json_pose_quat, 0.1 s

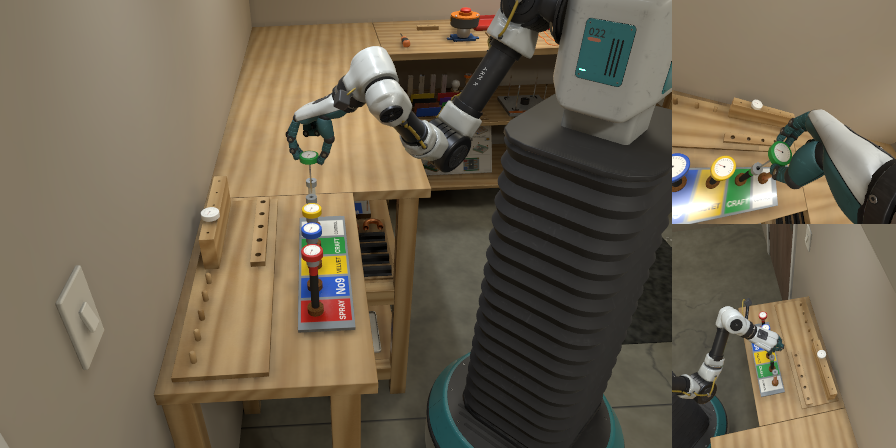R 434 -402 246, 11 -9 -99, 37 -92 12, 34, tips 15 21 124, 24 70 126, 6 70 125, -10 41 59, -22 40 54. Base. Camera 1108 364 784, -57 -59 -57, -70 71 -3
{"arm": {"position": [0.434, -0.402, 0.246], "rotation": [0.055, 0.979, 0.192, 0.044], "gripper": 0.034, "thumb": [0.015, 0.021, 0.124], "index": [0.024, 0.070, 0.126], "middle": [0.006, 0.070, 0.125], "ring": [-0.010, 0.041, 0.059], "little": [-0.022, 0.040, 0.054]}, "base": [0.000, 0.000, 0.000]}

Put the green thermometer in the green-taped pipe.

{"arm": {"position": [0.434, -0.401, 0.233], "gripper": 0.019, "thumb": [0.016, 0.029, 0.123], "index": [0.023, 0.065, 0.125], "middle": [0.006, 0.068, 0.125], "little": [-0.021, 0.040, 0.054]}}
